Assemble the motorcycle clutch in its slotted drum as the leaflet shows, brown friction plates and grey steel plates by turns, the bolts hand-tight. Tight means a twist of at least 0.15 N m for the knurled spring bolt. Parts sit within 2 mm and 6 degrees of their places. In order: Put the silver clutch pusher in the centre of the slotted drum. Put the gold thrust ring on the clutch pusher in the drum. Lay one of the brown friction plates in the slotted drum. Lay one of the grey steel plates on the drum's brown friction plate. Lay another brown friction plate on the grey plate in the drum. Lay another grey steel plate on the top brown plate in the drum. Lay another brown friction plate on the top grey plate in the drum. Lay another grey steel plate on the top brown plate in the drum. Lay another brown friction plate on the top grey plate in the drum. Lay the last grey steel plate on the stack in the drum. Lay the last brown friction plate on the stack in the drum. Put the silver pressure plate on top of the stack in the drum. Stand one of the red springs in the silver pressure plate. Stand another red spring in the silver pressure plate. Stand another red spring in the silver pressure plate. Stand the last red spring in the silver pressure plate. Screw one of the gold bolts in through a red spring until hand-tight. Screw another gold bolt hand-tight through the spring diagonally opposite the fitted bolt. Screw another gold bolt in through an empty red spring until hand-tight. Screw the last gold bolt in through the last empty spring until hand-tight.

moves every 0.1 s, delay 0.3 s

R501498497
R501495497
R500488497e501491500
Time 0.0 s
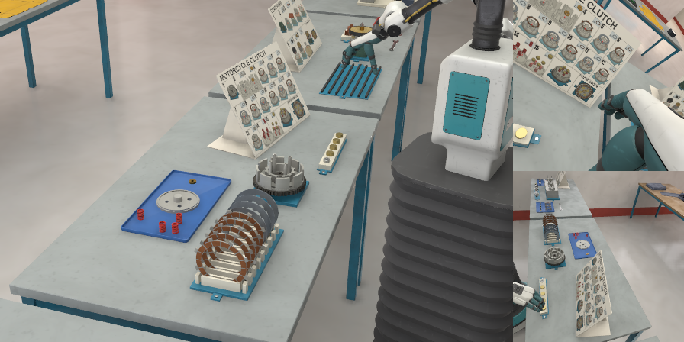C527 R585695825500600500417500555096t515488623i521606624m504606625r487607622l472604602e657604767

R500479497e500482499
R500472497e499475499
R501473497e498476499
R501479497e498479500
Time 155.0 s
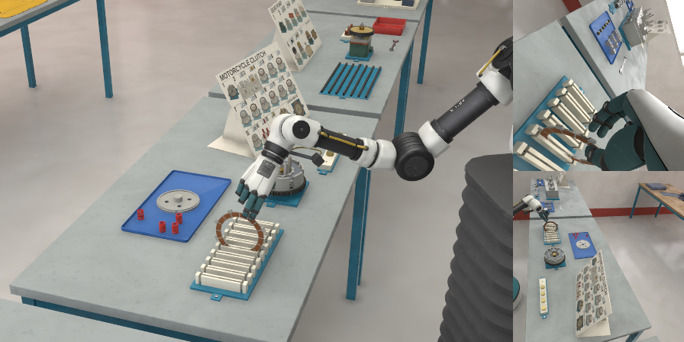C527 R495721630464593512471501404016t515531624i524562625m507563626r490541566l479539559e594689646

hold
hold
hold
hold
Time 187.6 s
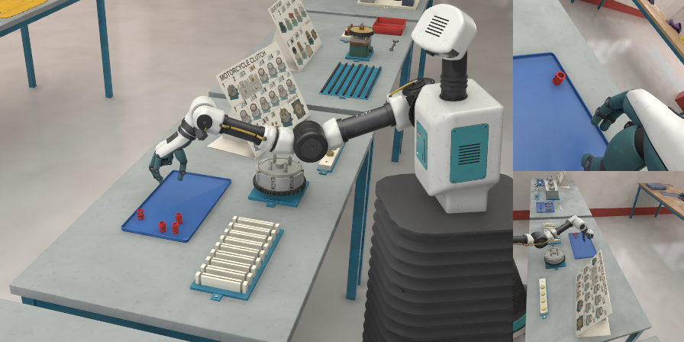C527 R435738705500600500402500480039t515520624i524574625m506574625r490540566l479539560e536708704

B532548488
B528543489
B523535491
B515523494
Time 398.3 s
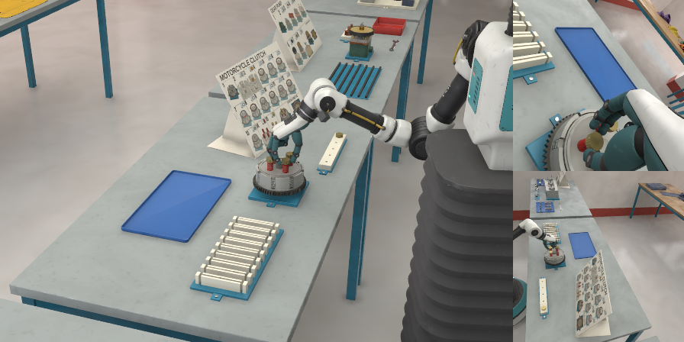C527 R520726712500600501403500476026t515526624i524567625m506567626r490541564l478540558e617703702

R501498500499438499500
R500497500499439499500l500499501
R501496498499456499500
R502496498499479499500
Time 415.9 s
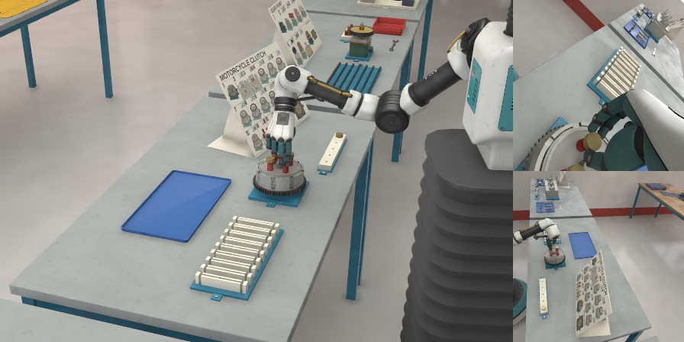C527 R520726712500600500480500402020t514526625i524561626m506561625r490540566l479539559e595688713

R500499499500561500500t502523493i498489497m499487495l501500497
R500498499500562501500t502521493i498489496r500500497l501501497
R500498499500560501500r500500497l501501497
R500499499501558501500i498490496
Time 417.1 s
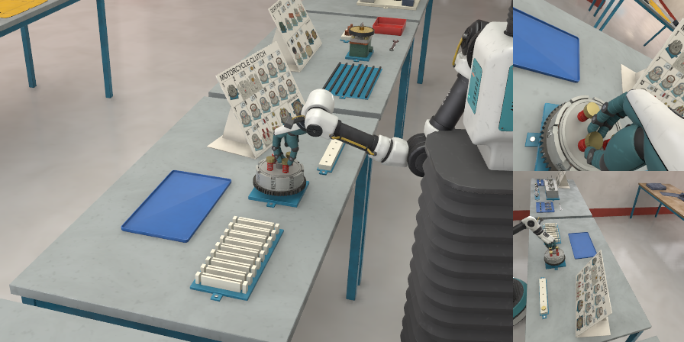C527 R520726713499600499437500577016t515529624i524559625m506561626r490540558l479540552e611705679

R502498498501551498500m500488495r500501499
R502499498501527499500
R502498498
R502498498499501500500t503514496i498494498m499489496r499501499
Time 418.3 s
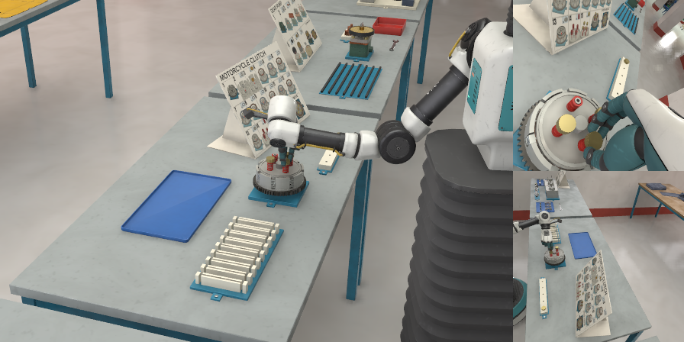C527 R520726713500600500530500595018t516528624i524561625m506562626r490542556l478542551e590692674

R499499499500449500500t500499500
R500500500500443500500m501503500
R500499500500442501500t500501500
R501498499500442501500i500501500m500502500r500500502l500499501
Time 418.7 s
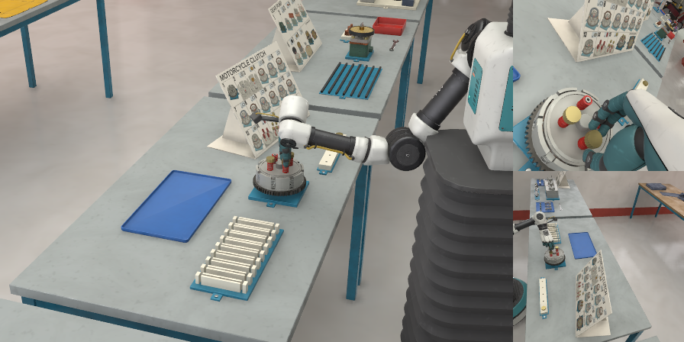C527 R520726713500600500492500600025t515525624i525565625m506565626r490542556l478542551e596697672

R501497499500441501500m500501500r500499504l500499504
R501497499500441500500t500501500i499502500l500499503
R500498499500441500500m500499500r500498506l501499505
R500498498499442500500
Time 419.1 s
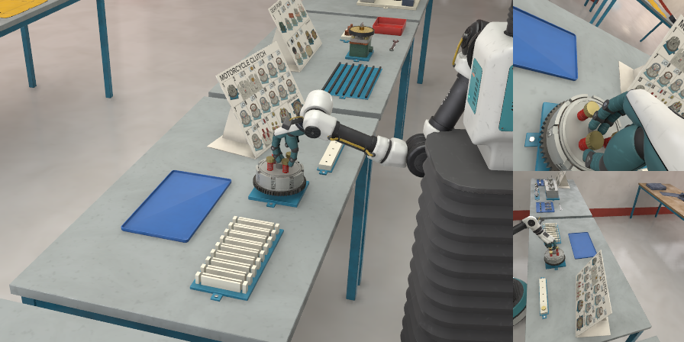C527 R520726713501600500424500565026t515525624i524566625m507568626r490542557l478541551e610704678

R500500497499441500500m500502500r500499505l500500503
R501500498499441500500r500500502l500500502
R501499499499441500500m500502500
R501498500499442499500r500500501
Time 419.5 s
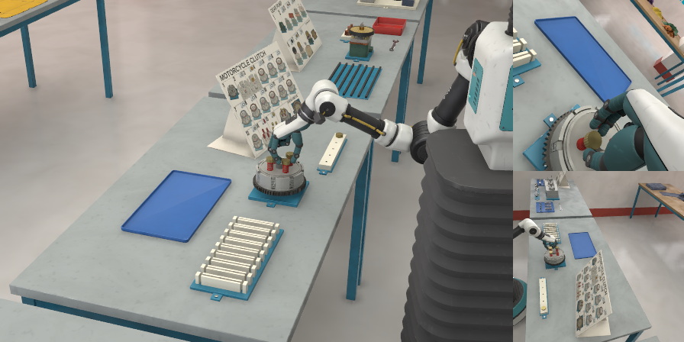C527 R520726713500600501400500492025t516526624i524567625m506565625r490540563l478540557e617704698

R501497500499442499500l501500501
R501497500499441499500m500499500
R501497500499446500500
R501497498498465500500l500499501
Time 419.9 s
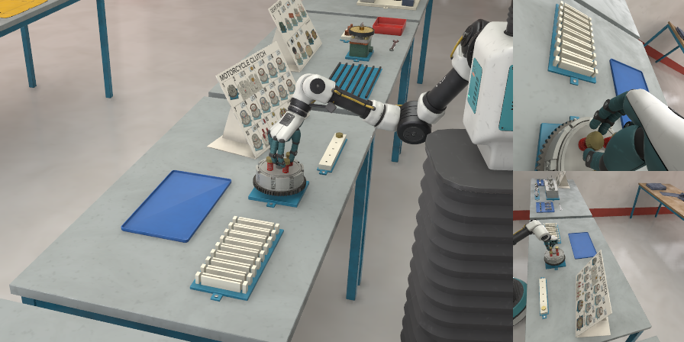C527 R520726713500600502435501424026t516526624i523567625m506568625r490540565l478540558e611696714

R501497498499485499500
hold
Rt499501500
Ri500499500m500499500
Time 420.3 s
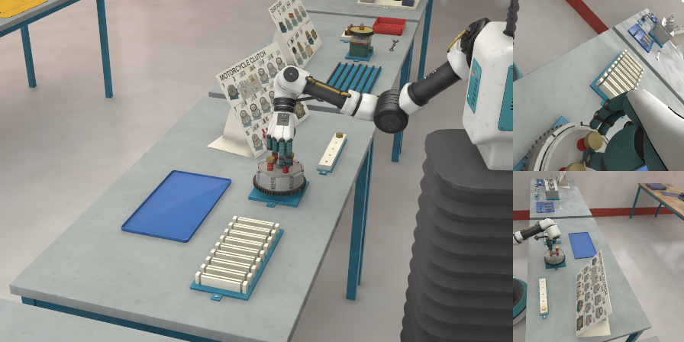C527 R520726713499600500490500401026t516526624i523567625m506567625r490540566l479539559e594687712

R501498499500501500500t500505500i500495500m500495500
R500498499500502500500t500505500
R501498499500504500500t500501500i500495500m500495500
R501498499500506500500i500495500m500499500
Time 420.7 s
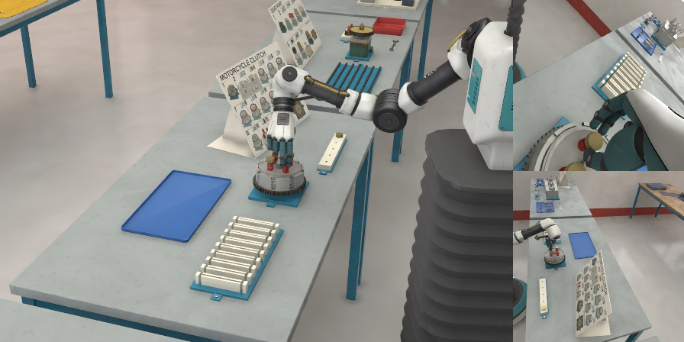C527 R520726713500600500490500400025t515526624i523567625m506566625r490540566l478539560e593686712

R501498499500512500500i500495500
R501498499501522500500t500503500i500499500m500499500
R501498499501534500500t501516496i499494498m500493497r500500499l501500499
R501499499500546501500t503526492i498490496m499488495r500500497l501500497
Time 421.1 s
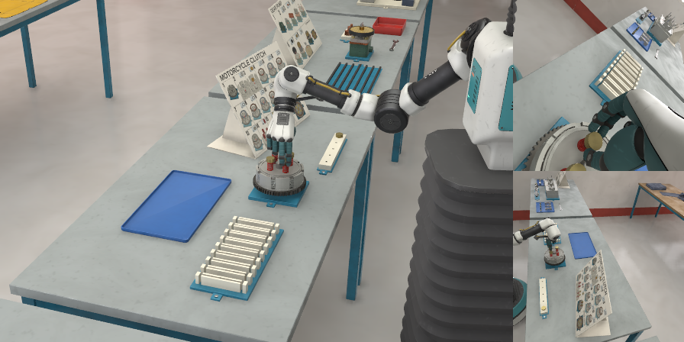C527 R520726713500600500484500401020t515526625i524561626m506563626r490540566l478539560e594687712

R500499499500554501500t503525491i498488495m499488494
R500498499500556501500t503526490m499487494r500500497
R499498498500556500500t504528489i497486494m500486493r500500497l501501497
R499498498500557500500t504530487i497485494m499484493
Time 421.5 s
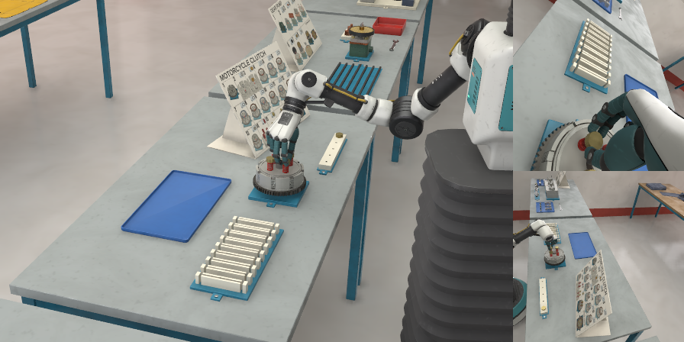C527 R520726713500600500439500421016t514530624i524560625m506562625r490540564l479539558e605693715

R499498499500557500500t504532486i497484493m499483492r500500497
R500498499501557501500r500501497l500500498
R500498500501557500500i497485494m500484492l500500498
R500498500501557499500
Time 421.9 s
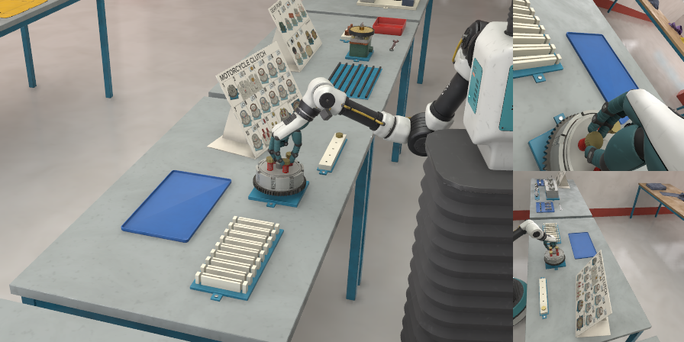C527 R520726713501600499401500485015t515530624i524560625m506562625r490540561l479540555e617702706

R500498499501553499500r500501498l500501498
R500498499501546499500
R500498499501538500500
R501498499500530500500t506532487r500501499l500501499
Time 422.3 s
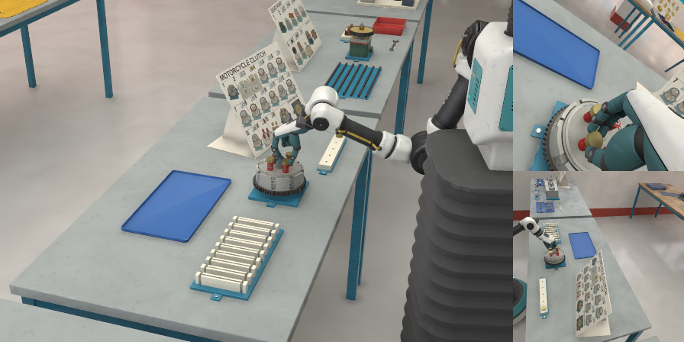C527 R520726713500600499418500558015t515530624i525560625m507562625r490541558l479540553e614706685

R501498500500520499500
R502498500500510499500
Rt510532486m498482491r499501499
hold
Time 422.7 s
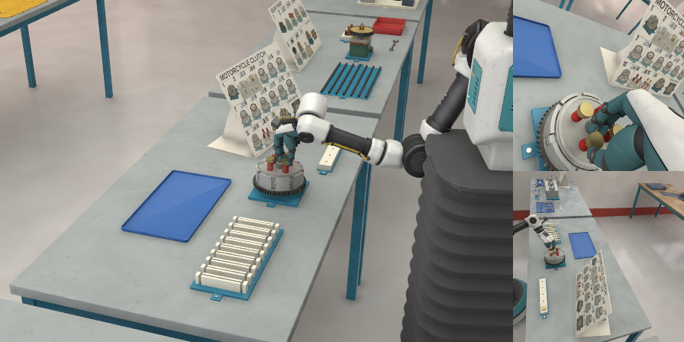C527 R519726713499600500454500589015t511531624i525559625m507563625r490542557l478541551e607703675

hold
R502498499500499500500t508523492i497490496m498487494
R502498499500498500500t502507499i499497499m499496499
R502497499500495500500t500499500i500501500m500501500
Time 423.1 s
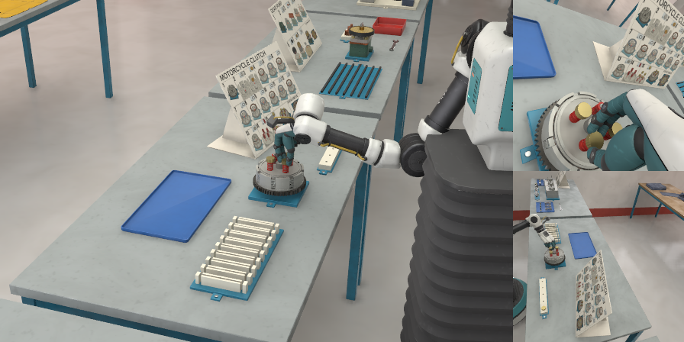C527 R519726713500600500459500591015t511530624i525558625m508563625r490543556l478542551e605702674

R502498500500490499500t500497500i500503500m501503500
R502498499500471499500t500495500i500506500m501505500r500500501
R502498499500452499500t502496500i500507500m500505500r500499502l500499501
R502499499500442500500t503498500i499506500m499502500r501498506l501498505
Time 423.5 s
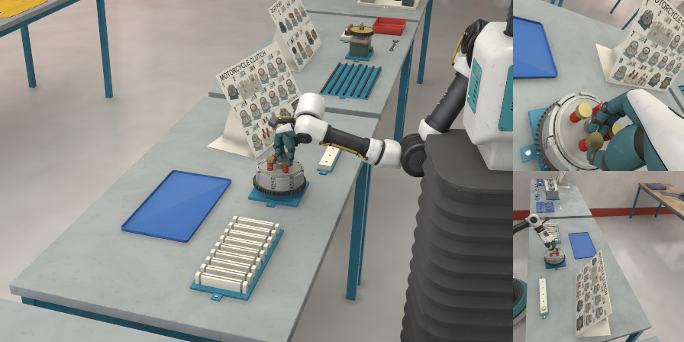C527 R519726713499600500455500589019t511529624i525560625m507564626r489543556l478542551e606702674

R501498499500442501500t503500500r500499504l500498504
R500498498500458501500t502501500i499501500l501498504
R500497497500479501500r500500502l501498503
Rt501501500l501499503
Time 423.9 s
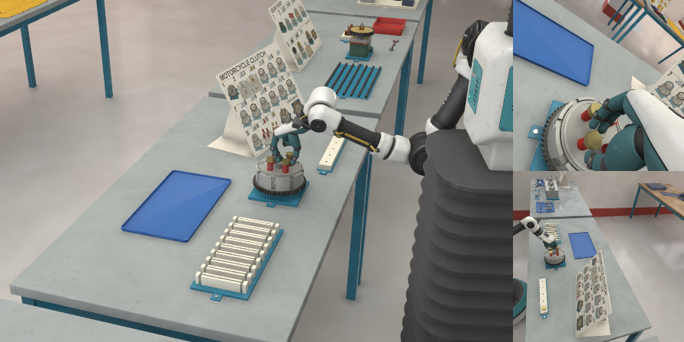C527 R520726713501600500412500548028t513525624i524567625m507569626r490541560l478540554e613705683

Rr500500502
Rr500500502
Rt500505500i500496500m500495500r500499503l500501502
R500500500r500499503
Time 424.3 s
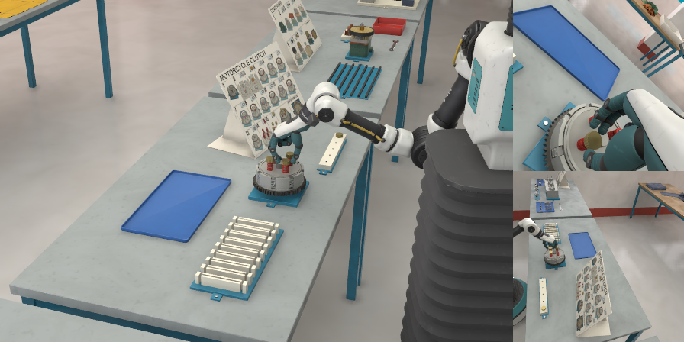C527 R520726713500600501402500521027t515526624i524568625m507568625r490541562l479538557e616705692

R499501500500501500500m500495500
R499500499500502500500t500499500i500496501m500494500
R500500499500504500500m499500500
R500500499500505500500i500495500
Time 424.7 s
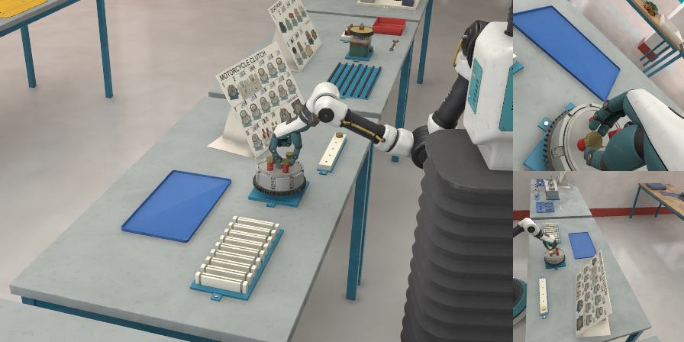C527 R520726713500600501402499521021t515528625i524564625m507564626r490540566l479539559e617705692

R500500499500508499500i500493499m500501499
R500499499500511499500t500505499i500497499m500498499
R500499499500513500500t502518495i498492497m500492497r500501498l500500498
R501499499500514500500t503529490i497487495m499486495r500500497l501500497
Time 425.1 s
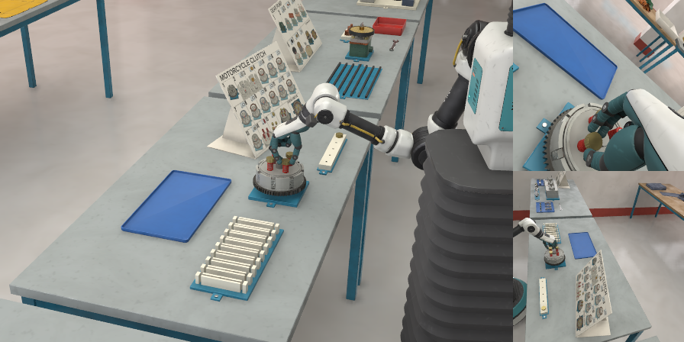C527 R520726713499600500404499527020t515526625i524561626m506563625r490540566l479539560e616705691

R501498499500515500500t504525491i498489496m499488495
R500498499500517500500t504524492i498489496r500500497l501501497
R500498499500519500500t505525491i497488495m500487494r500500497
R500498500501519500500t507528489i497487495m500485493l500500498
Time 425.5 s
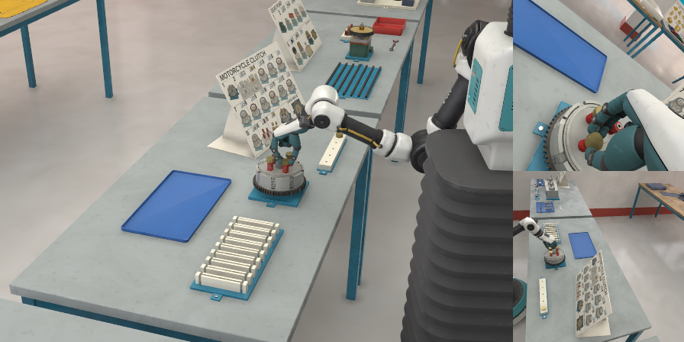C527 R520726713500600500410500543016t514529624i524559625m506562625r490540564l479539557e615705687

R501498500501519500500t509531487i497486494m499484492r500500497l500500498
R501498500500519500500t510533486m498483491l500500498
R501498500500520500500t511533486r500501497l500501498
R501498500500520500500t512532487l500501498
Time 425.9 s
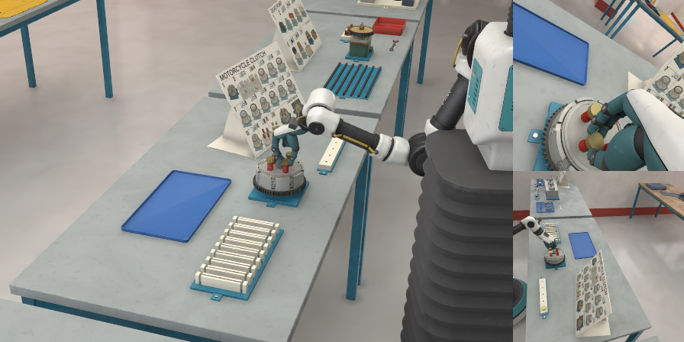C527 R519726713500600500423500564015t510529624i524557625m507562625r490540561l479540555e612705681

R501498500501520500500
R501498500501520500500t514531487i496486494r500501498
R501498500500517500500t515532486m502483492l500501499
R501497500500510500500
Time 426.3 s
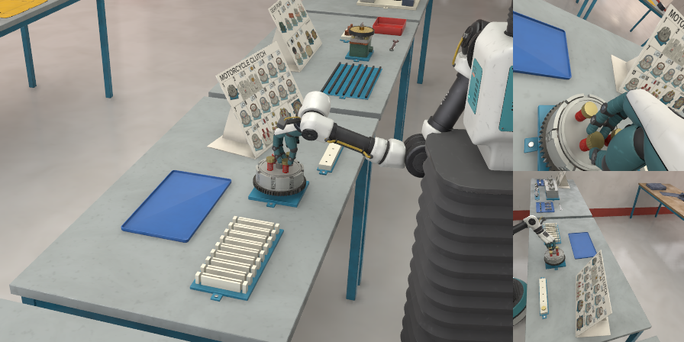C527 R519726713500600500442500582013t508531623i525557625m504561625r490541558l478541552e609704676

Rt517532486i495487494r499501499
hold
R501498500500501500500
R500498499t517533486i495484493m497482491r500501500
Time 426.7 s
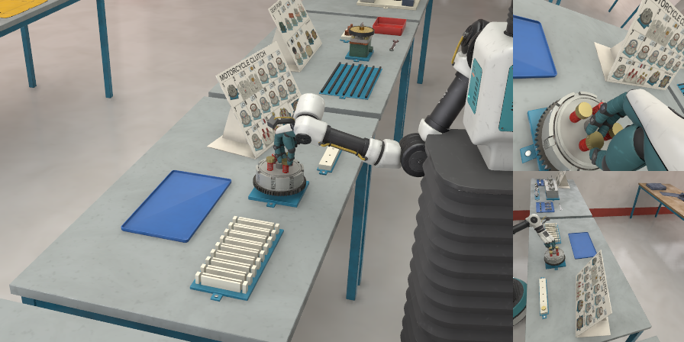C527 R519726713500600500458500591013t508531623i526556624m507562625r490542556l478542551e605702674

Rt514529489i496486494m498485493
Rt507512497i499494498m499494497
Rt500499500i501500500m502501500r500499500
Rt500498500i501503500m501503500
